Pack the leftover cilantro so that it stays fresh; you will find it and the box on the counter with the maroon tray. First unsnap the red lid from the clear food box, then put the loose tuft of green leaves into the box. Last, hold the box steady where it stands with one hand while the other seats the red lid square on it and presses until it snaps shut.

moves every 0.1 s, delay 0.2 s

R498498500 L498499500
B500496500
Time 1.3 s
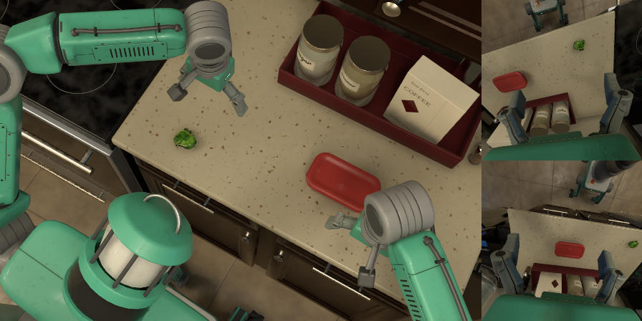C569 R557737303500600500416500554116e578703224 L489740377500600500416500554116e405686362

B500485500
B500470500
L504498495 B500456500
B500445500
B500438500
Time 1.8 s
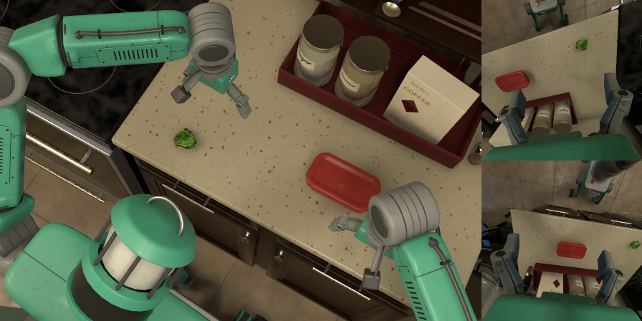C569 R563736299501600499416501554116e587704217 L495740374501600499416501554116e414686356

B500436500
R500499498 B500440499
B500447499
B500457500
B500470500
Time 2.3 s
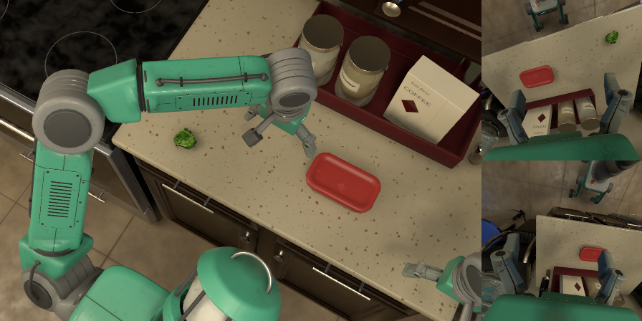C569 R594738279499600500416499554116e614704200 L526740353499600500416499554116e441686339

B500484500
hold
hold
hold
hold
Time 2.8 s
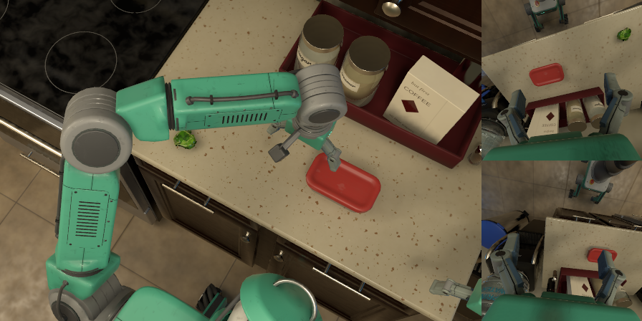C569 R599737276500600500416500554116e619702198 L531740350500600500416500554116e445686335

hold
R504501497 L504499496500499500500 B500500500
R499504505500503501500 L502504499497497499500
R492508515499507503500 L499511504494493498500
R485513528499512504500 L497519509489488497500
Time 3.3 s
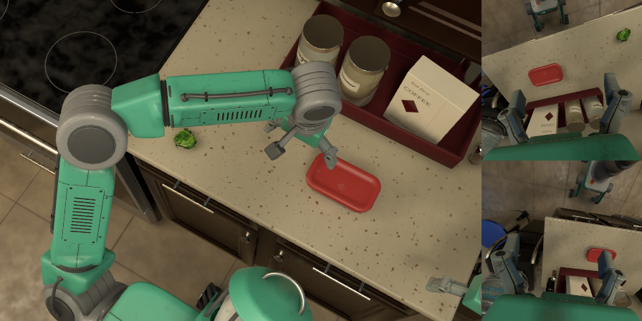C569 R599738276499600500417499555116e620703198 L531741350501600499415501553116e447686335

R482518536499515505500 L498525511486484497500
R481521540498517506500 L499528511484483496500
R481522541498518507500e497499539 L500530511484482496500
R481522542499519508500 L500530510484481496500
R481523541499519508500 L501530510483480496500e492525527
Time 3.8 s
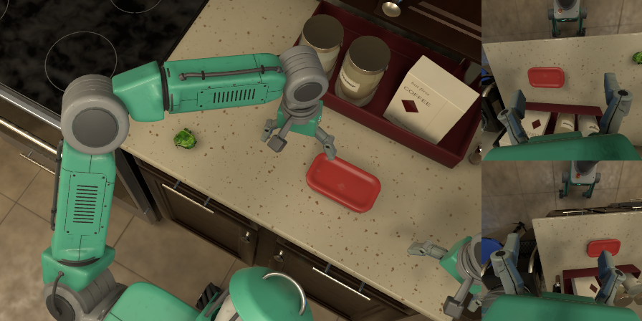C569 R590748294489599498434495575116e617699214 L531754356510597476405516526116e444694345

R482523541499519507500 L501529510483481495500e490527527
R481523542499519507500 L500529511483481495500e489528525
R481523542500519507500 L500530511484481496500e489528523
R481523542500519507500 L501529511484481496500
R481523542499519507500 L501529510484481495500
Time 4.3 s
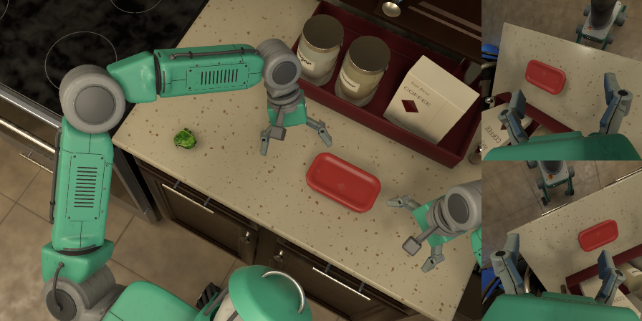C569 R581761316476597500464491593116e613701233 L532770361528585455404525486116e438707358

R481523542499519507500e491515539 L501529510483481495500
R481522542499519507500 L501530510483481495500
R482523541500519507500 L502531510484481496500
R482524540500520508500 L504531507484481496500
R482526537499521508500 L505532504484481496500
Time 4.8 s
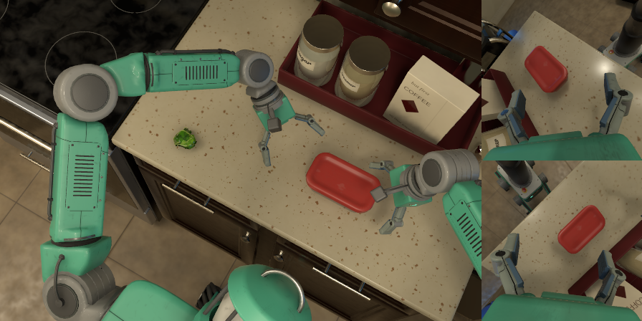C569 R572773338466594507498491600116e608707252 L534786367552566446417522448116e431722367

R482529532499522509500 L507534502483481496500
R483530525499522509500e496520522 L508535500484481496500
R486529517499521508500e499518516 L509534497485482496500
R488525511499518507500e499514512 L509530495488485496500
R491518506500514505500e499510508 L507522495491489497500
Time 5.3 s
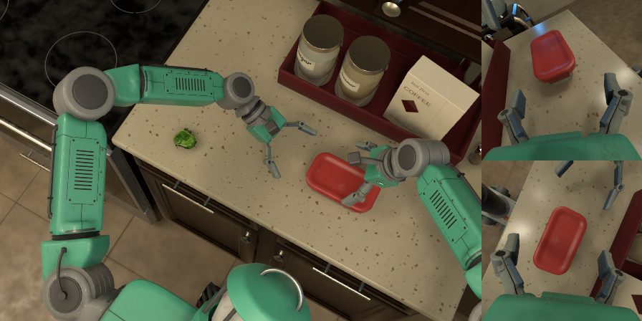C569 R563789354457589519536497593116e604715264 L537805369573547450441507420116e425740373

R494512502500509503500 L505514496494492498500
R498505499
R500500498501501501500 L501500498
hold
hold
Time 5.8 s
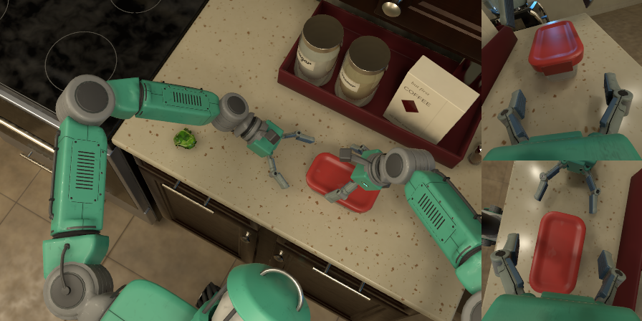C569 R560795356456586524549500587116e604717265 L539812368580539455451500413116e423749375

hold
hold
L500498498
R500497498 L501497497
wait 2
L500498498
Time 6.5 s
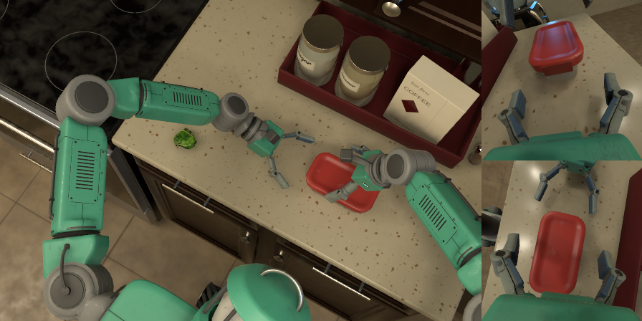C569 R560795356456586525549500587116e604717265 L540812368580540455451500413116e423749375

R500499498
R499501499 L502500497
R496505501 L508504495
R493511503500500499500 L515508491499500500500
R491517504 L521509488
R490519505 L524507485
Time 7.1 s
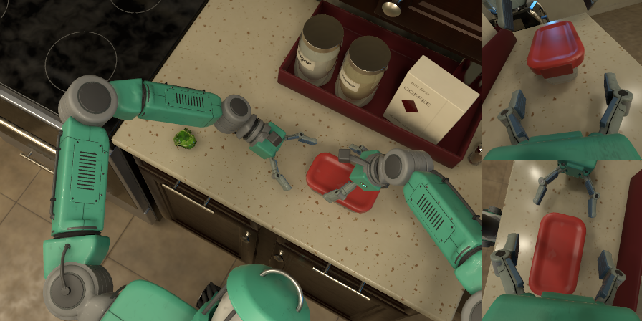C569 R559797357456586525548500587116e603718267 L543814366580539455451500413116e426751375

R490518504 L525504485
R492514503 L521501486
R494511502 L515499490
R496506500 L509498493500499499500
hold
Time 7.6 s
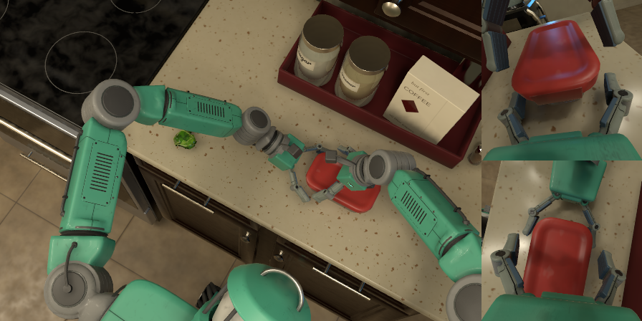C569 R554806360456587524548500587116e599722272 L554816360580539455451499413116e436754375

R499499499 L501499498
R500498499
hold
R501498498500500500460 L500498498500500500460
R500498498500500500460 L500498498500500500460
R500498498500500500460 L500498498500500500460
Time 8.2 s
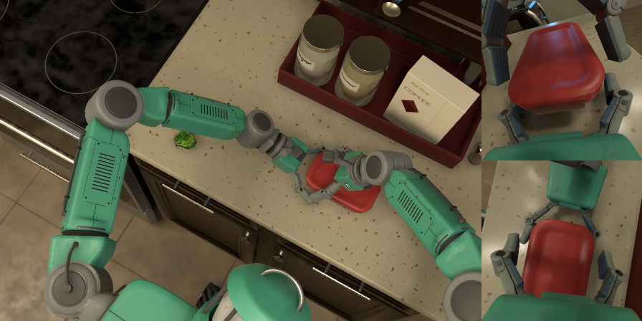C569 R554807360456587524549500587116e599722273 L555817359581538455452500412116e437754375

R500499499500500500460
R500499499500500500490 L500499499
R500499499500500500490 L500499499501500500460
R500499498500500500490 L500499499501500500481
hold
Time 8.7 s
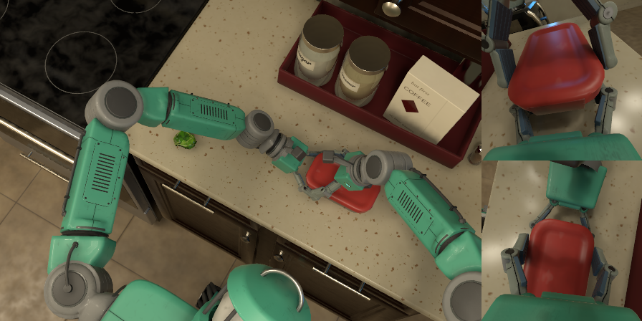C569 R554807360457587524549500587097e599722273 L555816360581538455452500412078e437755375

hold
hold
hold
hold
hold
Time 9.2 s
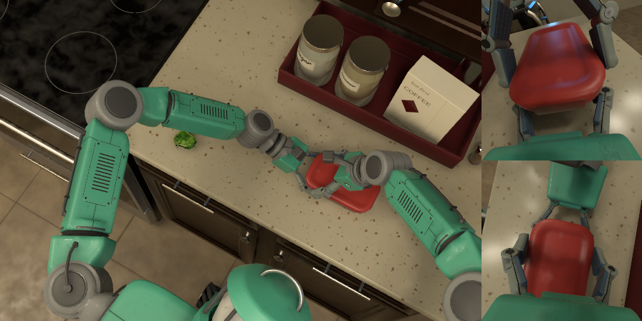C569 R554807360457587524549500587097e599722273 L555816359581539455452500412078e437754375

hold
R501497498 L500500498
R502495498 L499501499
R502493498 L499502499
R503491498 L498504500
R503489498
R503490498 L497505500
R503492498 L498504500
R503489498e503501499 L499503500
R501486499 L499501500
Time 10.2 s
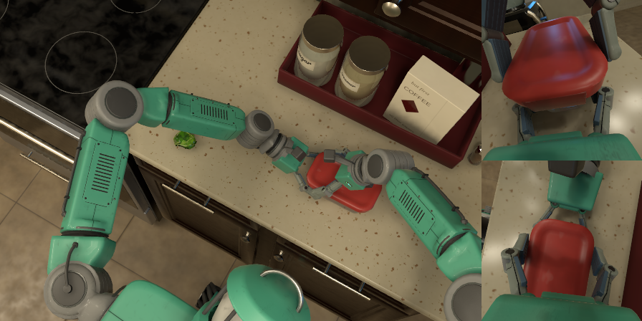C569 R554804359457587524549500587097e599720272 L555816359581538455452500412078e437755375

R500486500 L500499499
R499489500
hold
R500498498
hold
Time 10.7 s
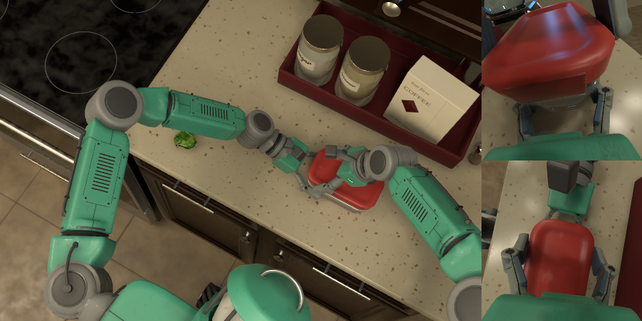C569 R554799360457587524549500587097e599719271 L555816359581538455452500412078e437754375

L500499499500500500534
hold
hold
hold
hold
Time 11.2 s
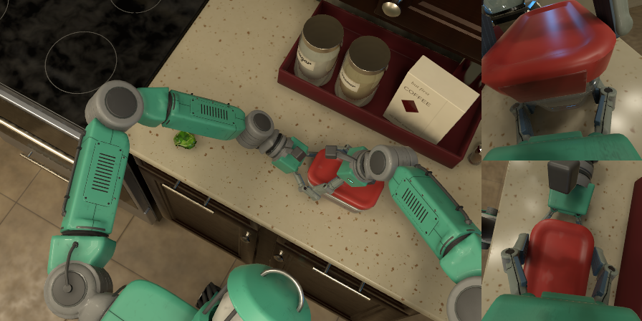C569 R554799360457587524549500587097e599719271 L555817359581538455452500412107e437755375

hold
R501498498 L499497500
R506495496 L492493503e493497500
R511492492 L483487507501501501500e488492501
R517490487 L472480512505505503500
R523488485e515497486 L465473515510510504500
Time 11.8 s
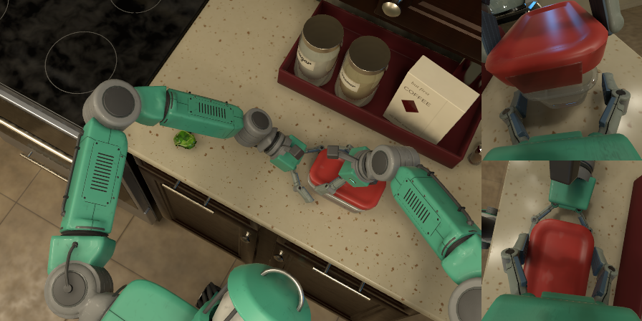C569 R556798359456587524549500587097e600718269 L551815361580539455451500413112e433753375

R529491481e518503482 L463476514514514506500
R533491480e519502480 L465477511517517507500
R535493479e519501480 L466480510519519508500
R535496478e519503481 L465484509519520509500
R534497479e518504481 L462489509519520509500
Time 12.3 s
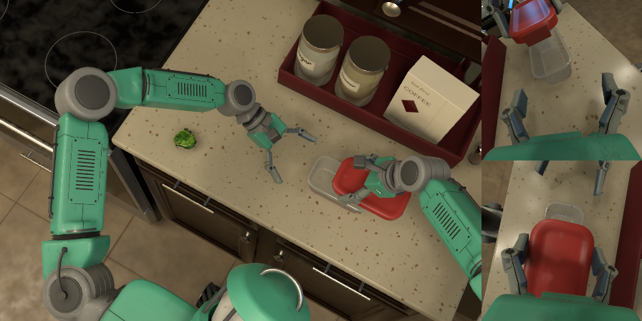C569 R571794350456587525549500587097e610716258 L533803368564558450431514429112e426733371

R534497480e517505482 L458492510519519509500
R531498481e515506483 L454496511519519508500
R528498483e513506485 L452498511519519508500
R522498486 L452500511519519509500
R516497490 L451500511519520509500
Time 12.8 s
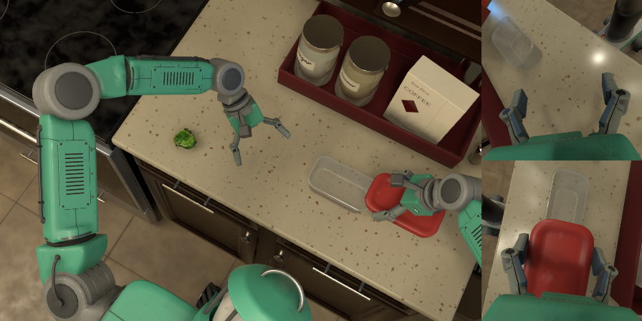C569 R588793341456587524549500587097e618717247 L512800374538581456410522461112e421718365

R508498494 L451500512519520509500
L451499512519519509500
L451499512519519509500e485483486
L451499512519519509500e483485486
L455499511517518508500
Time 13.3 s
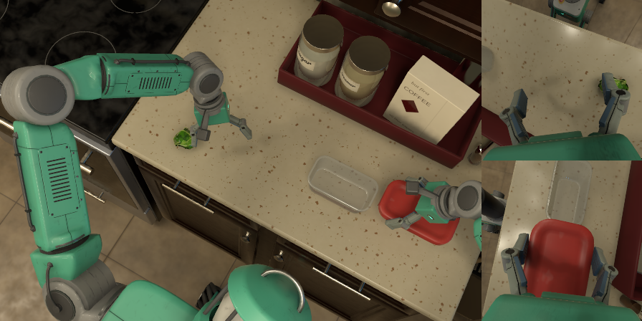C569 R592793338456587524549500587097e620717245 L487801380514596478401514500112e412708358

L462498509515515507500
L472499506511511506500
L482499504507508504500
L491499502504504502500
hold
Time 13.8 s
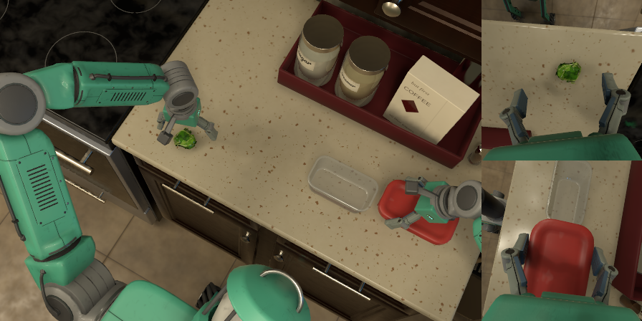C569 R592793338456587524549500587097e620717245 L470801385501600498403501525112e405702351

hold
hold
L500506499500500501475
L499514500
L498522500e508511511
L498525500e508513512
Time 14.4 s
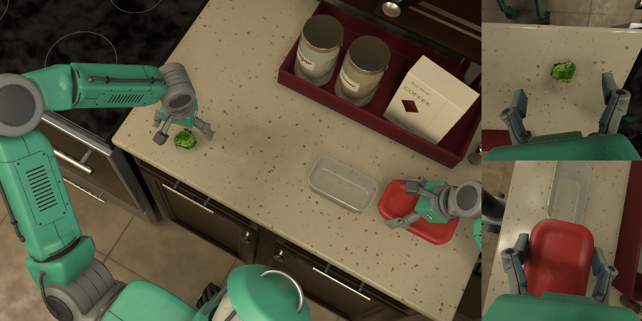C569 R592793338457587524549500587097e620717245 L469803385500600500403500526112e407702352

L499526499e510512512
L500522499e511510511
L500516498e509508509
R501499498 L500510498e507506506
L500504498e504504503
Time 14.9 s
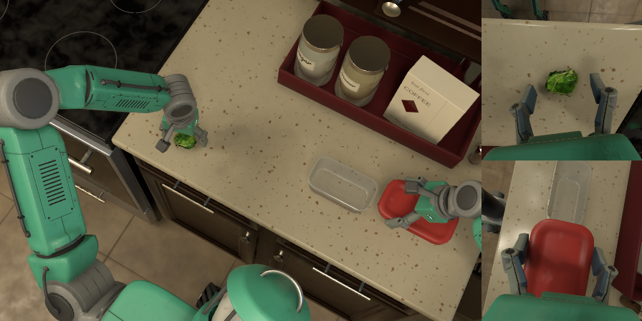C569 R592793338457587524549500587097e620717245 L468816386500600499403500526087e410707357

hold
L500498499
hold
L500498499500501500462
hold
hold
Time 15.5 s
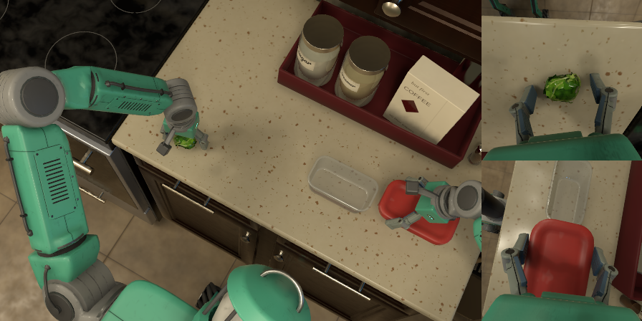C569 R592793338456587524549500587097e620717244 L468818386500600500403500526087e411707357

hold
hold
hold
hold
hold
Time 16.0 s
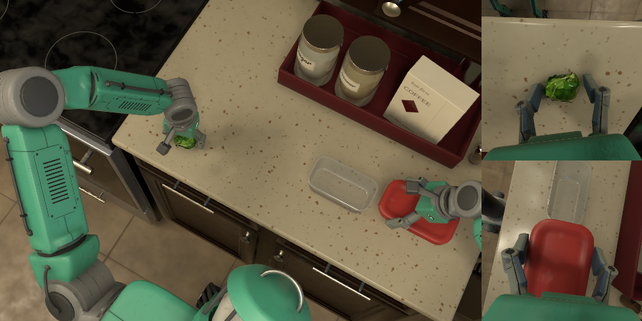C569 R592793338456587524549500587097e620717244 L468818386500600500404500527052e411707357

hold
hold
L500488499
L500476498
L503461498
L507454496e493486487
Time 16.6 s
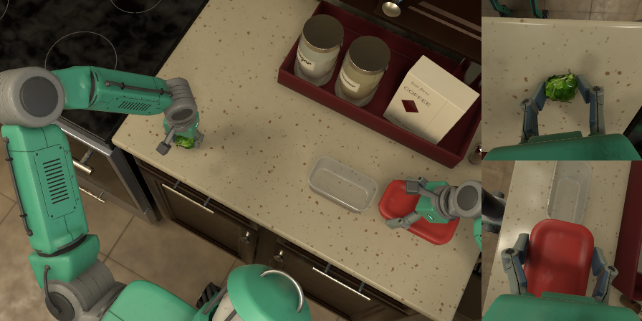C569 R592793338456587524549500587097e620717244 L468815386500600499404500526050e409706355

L523459491e509487492
L540472485e529489498
L552486482e545492502
L556495481e550497503
L556499480e552500503
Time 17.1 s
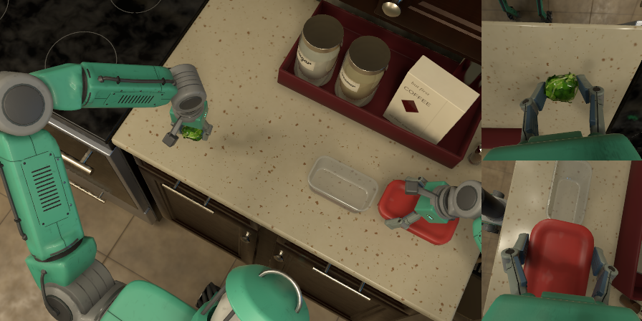C569 R592793338457587524549500587097e620717245 L480798382500600500404500527050e417698351

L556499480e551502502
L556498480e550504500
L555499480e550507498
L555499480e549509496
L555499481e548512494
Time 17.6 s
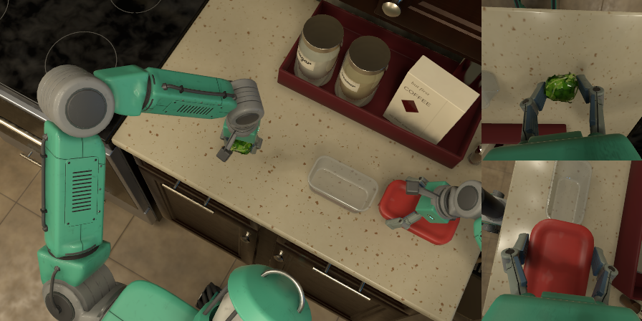C569 R592793338457587524549500587097e620717245 L509797372499600500404499527050e443699351

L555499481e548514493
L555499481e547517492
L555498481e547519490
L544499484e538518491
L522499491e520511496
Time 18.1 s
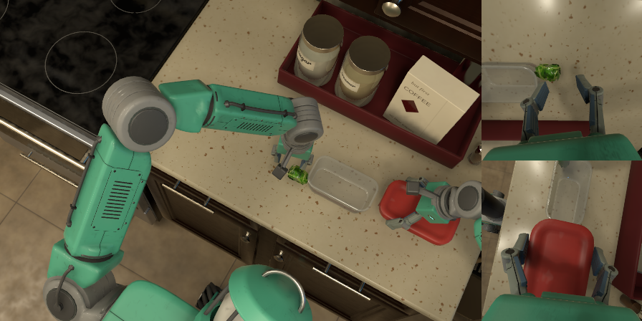C569 R592793338456587524549500587097e620717244 L538797363499600499404499527049e467705346

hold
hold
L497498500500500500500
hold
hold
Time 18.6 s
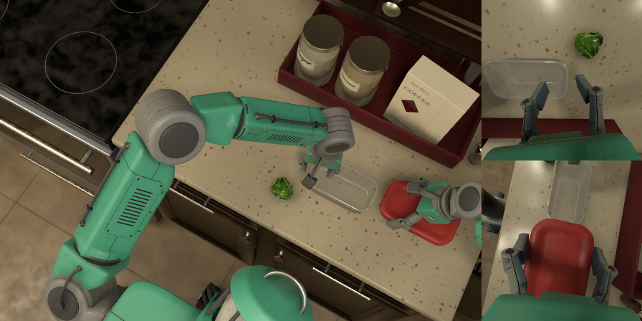C569 R592793338456587524549500587097e620717245 L547798360499600500404499526049e472707344

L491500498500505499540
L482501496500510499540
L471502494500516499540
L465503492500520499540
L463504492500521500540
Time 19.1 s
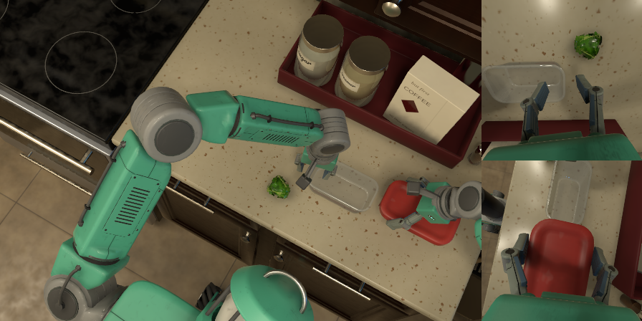C569 R593793338456587524549500587097e620717244 L543798359499600500406500535051e466705346

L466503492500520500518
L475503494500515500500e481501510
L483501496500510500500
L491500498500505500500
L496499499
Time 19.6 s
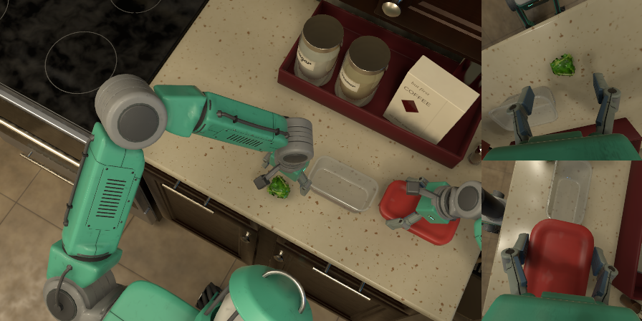C569 R592793338456587524549500587097e620717244 L528801355500600500423500563099e454702350

hold
hold
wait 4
R498498500 L497499501
hold
hold
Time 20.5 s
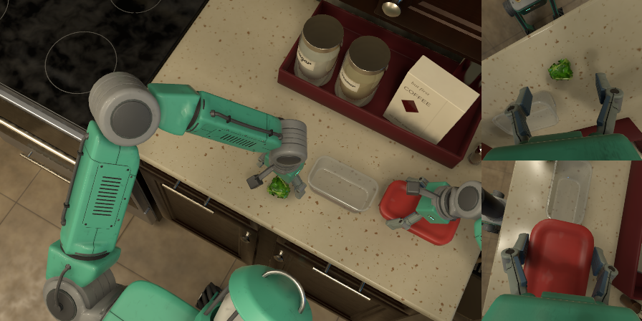C569 R592793338456587524549500587097e620717244 L526801355500600500425500566099e454702350

hold
hold
L500506498500500500482
L501514497
L501523497
L501526497
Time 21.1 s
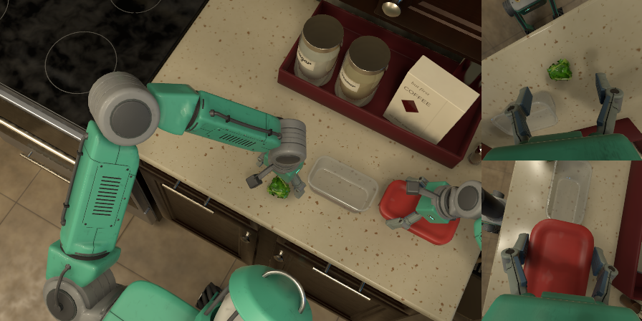C569 R592793338456587524549500587097e620717245 L526803355500600500424500566099e455703350

L499526497
L499522499
L499516499e508513506
L498511500
L498504500500500500500
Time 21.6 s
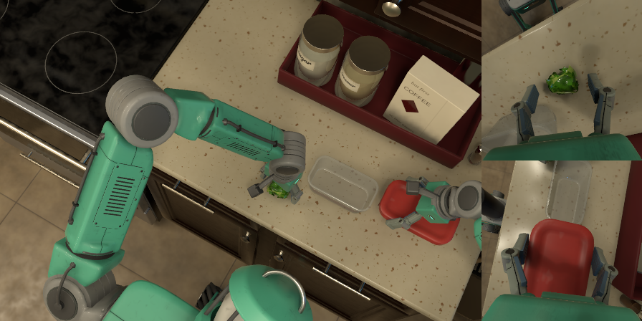C569 R592793338456587524549500587097e620717245 L527816354500600500425500566082e461708352

hold
L499498499
hold
L499499500500500500466
hold
hold
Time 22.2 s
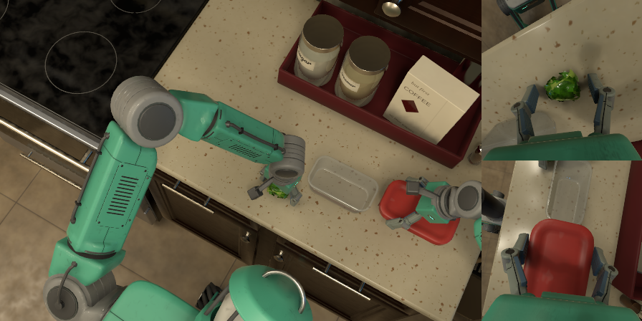C569 R592793338456587524549500587097e620717245 L527818354500600500425500566081e462709352

hold
hold
hold
hold
hold
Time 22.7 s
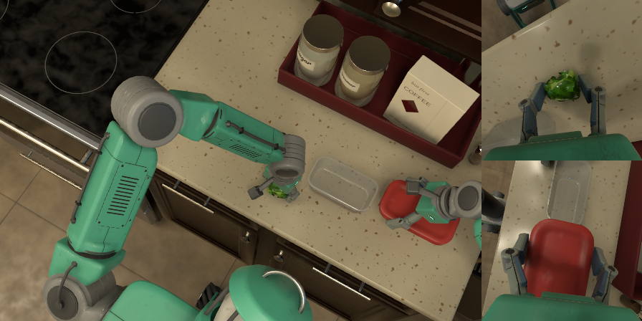C569 R592793338456587524549500587097e620717245 L527818354499600500425500566049e462709352

hold
hold
L498488499
L499476499
R498498499 L501462500500499499500
L505456500500497500500
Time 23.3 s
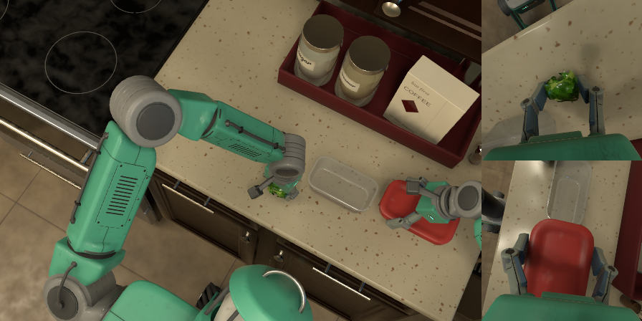C569 R592793338456587524549500587097e620717245 L527814354500600500425500566048e460707351

L520460501500492500500e505494492
L536471501500486500500e524504491
L549485502500481500500e540513489
L554494502500479500500e547520488
L550500501500480500500
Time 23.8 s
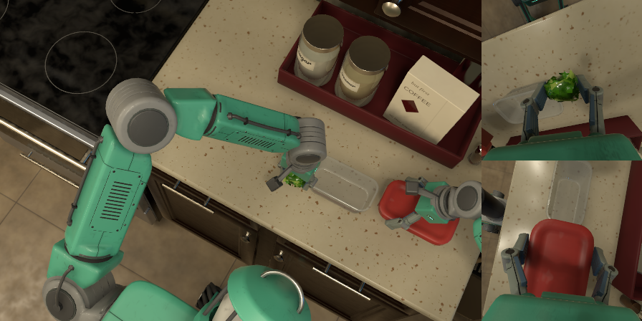C569 R592793338457587524549500587097e620717245 L541797355500600500414500551048e465704346

L542501501500483500500
L528504502501488499500
L516506501501493499500
L505504501
hold
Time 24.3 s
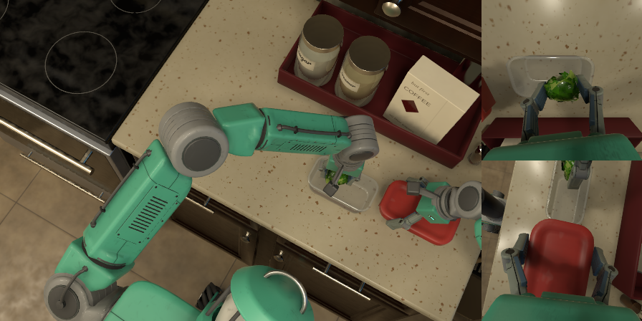C569 R593793338456587524549500587097e620717245 L560799356499600500404499527048e482713340

L498499500
hold
L498500499
L498507499
L498516500
L498524500500499499500
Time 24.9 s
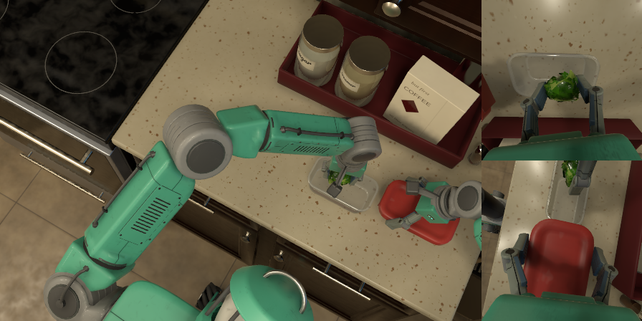C569 R592793338456587524549500587097e620717245 L561800356500600500404500526048e483714340

L498528499
L498527499e507519507
L498523499
L498515500
L498509500
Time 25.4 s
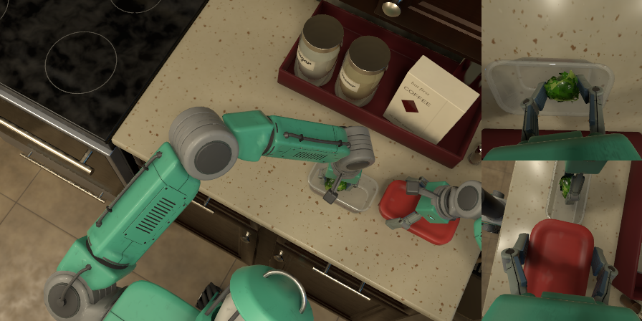C569 R592793338456587524549500587097e620717245 L561813356500600500403500525048e485720343

hold
L499500499
hold
hold
L498498500500500500515
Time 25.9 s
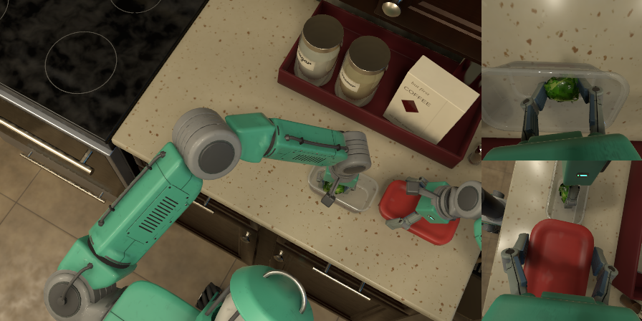C569 R592793338456587524549500587097e620717245 L561817356500600500403500525048e486721343

hold
hold
hold
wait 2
L499497499
L499489499
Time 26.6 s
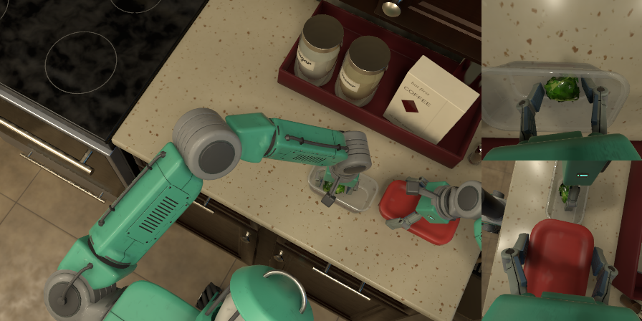C569 R592793338456587524549500587097e620717245 L560817356500600500403500525063e486721343

L498478499
L496465501498498499500
L493459502496496498500
L488467505491491496500
L483481507485486494500
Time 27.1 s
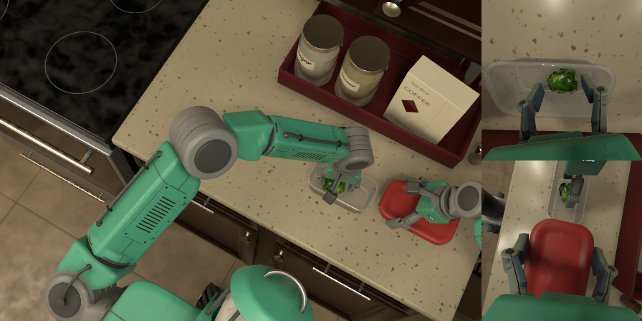C569 R592793338456587524549500587097e620717245 L560807356501600499403501524063e482715342

L480491510482483493500e468509531
L480495510482482493500e465512531
L480496509483483493500
L481496508483483492500
L482496508482483492500
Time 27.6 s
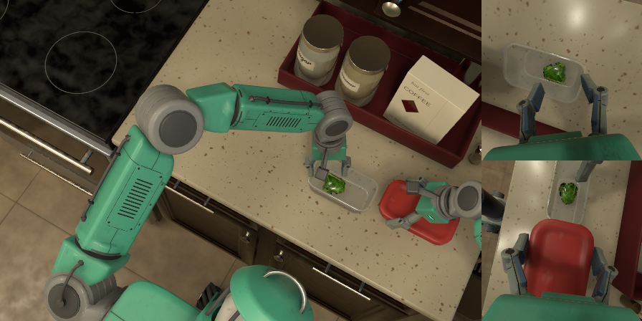C569 R592793338456587524549500587097e620717245 L552800360516595475401515495063e464716356

L483498508482482493500
L484501507483482493500
L486503506483483493500
L487505505483483492500
L489507505482483492500
